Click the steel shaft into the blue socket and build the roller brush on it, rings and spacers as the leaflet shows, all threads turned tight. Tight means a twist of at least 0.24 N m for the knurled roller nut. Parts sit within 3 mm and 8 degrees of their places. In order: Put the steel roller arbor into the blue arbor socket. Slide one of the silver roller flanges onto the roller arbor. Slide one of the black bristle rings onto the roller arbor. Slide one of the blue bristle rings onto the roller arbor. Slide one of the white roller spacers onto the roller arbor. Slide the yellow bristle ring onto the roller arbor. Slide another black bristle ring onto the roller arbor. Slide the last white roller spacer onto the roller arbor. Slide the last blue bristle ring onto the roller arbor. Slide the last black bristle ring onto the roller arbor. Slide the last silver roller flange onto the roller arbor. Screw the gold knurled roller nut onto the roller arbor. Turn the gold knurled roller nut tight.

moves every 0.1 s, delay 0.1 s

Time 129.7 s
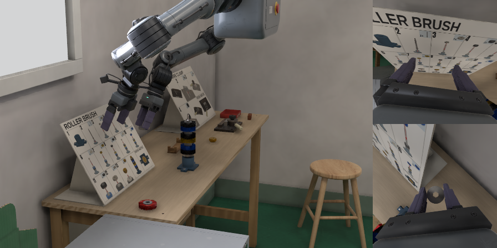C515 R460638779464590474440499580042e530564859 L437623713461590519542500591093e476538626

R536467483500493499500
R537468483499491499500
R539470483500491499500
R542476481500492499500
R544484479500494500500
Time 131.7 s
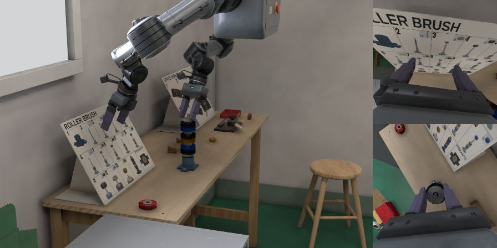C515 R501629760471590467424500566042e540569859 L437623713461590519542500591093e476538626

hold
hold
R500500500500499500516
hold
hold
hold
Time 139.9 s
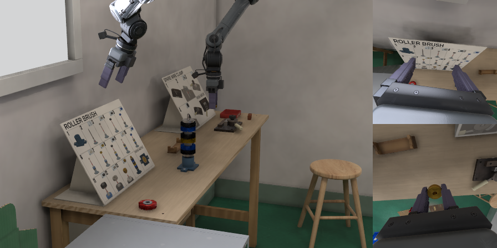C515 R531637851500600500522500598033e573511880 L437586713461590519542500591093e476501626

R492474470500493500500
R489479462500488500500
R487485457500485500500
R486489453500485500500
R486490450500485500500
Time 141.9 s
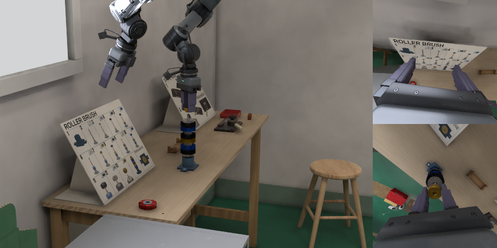C515 R503621762500600501443499582033e515533833 L437586713461590519542500591093e476501626

hold
hold
R500502500
R499504500
R499505500
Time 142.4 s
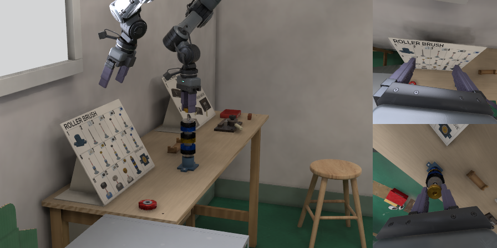C515 R503622762499600500443499582033e515533833 L437586713461590519542500591093e476501626

R500505500
R500505500
R500505500
R500505500
R500506500
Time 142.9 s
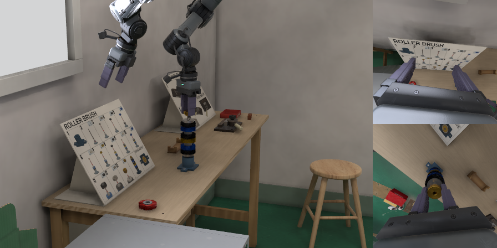C515 R503625762500600501443499582033e515534832 L437586713461590519542500591093e476501626

R500505500
R500505500
R500504500
hold
hold
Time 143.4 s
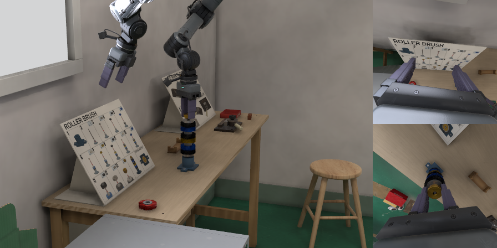C515 R503627762500600500443499582033e516534832 L437586713461590519542500591093e476501626

R500500499500522500500
R500500499500545500500
R500500499499552500500
R500500499499552500500
R500500499500552500500
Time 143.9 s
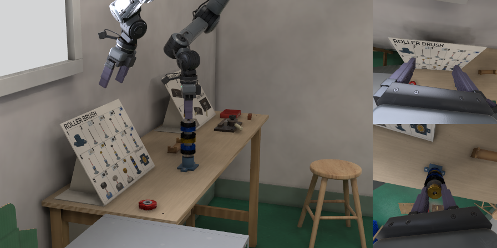C515 R503627762500600500513500599033e525541832 L437586713461590519542500591093e476501626

R500500499500552500500
R500500500500552500500
R500500500500552500500
R500500500500552500500
R500500500500552500500e529514490
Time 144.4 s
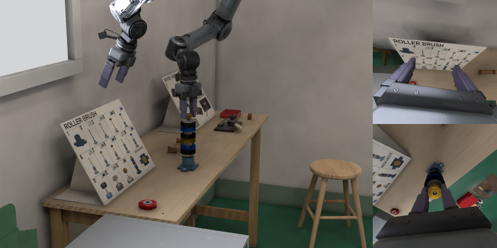C515 R503628762500600500586500552033e535547829 L437586713461590519542500591093e476501626

R500500499500552500500
R500500499500552500500
R500501500500552500500
R500501500500552501500
R500500500500551501500
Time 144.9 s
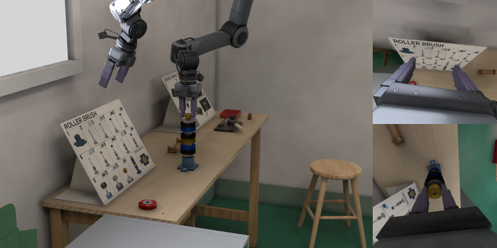C515 R503628762500600500590500456033e551553822 L437585713461590519542500591093e476501626

R500500500500551500500
R500501499500552500500
R500501499500552500500
R500500500500552501500
R500500499500551501500
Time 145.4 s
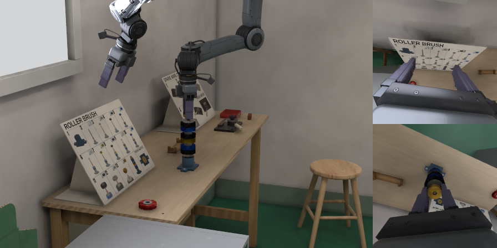C515 R503628762500600501511500401033e566556815 L437586713461590519542500591093e476501626

R500501499499551501500
R500501499499552501500
R500501499500552500500
R500501499500551500500
R500500499500551501500
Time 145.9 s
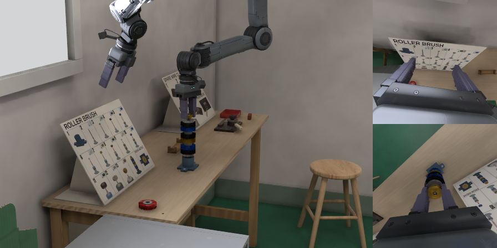C515 R503628762500600500417500445032e575556813 L437586713461590519542500591093e476501626

R500500499500552501500
R500500499500552500500
R500500499500551500500
R500500499500551501500
R500501499500552501510e500500497
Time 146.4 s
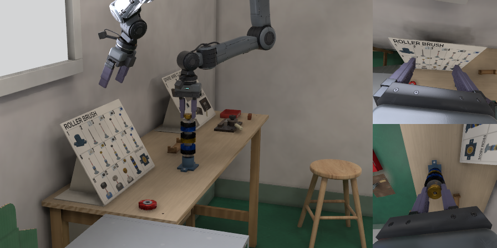C515 R503628762500600500405500531032e577556811 L437586713461590519542500591093e476501626

R499501499500552500500
R500501500500548500500e499501485
R500501500500529501500
R500500499501509501500
hold
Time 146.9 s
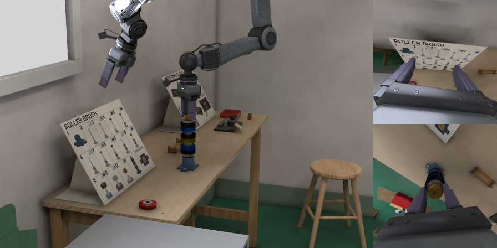C515 R503628762500600500453500588042e578556805 L437586713461590518542500591093e476501626

hold
hold
hold
hold
R500500500500477500500
R500500500500455500500
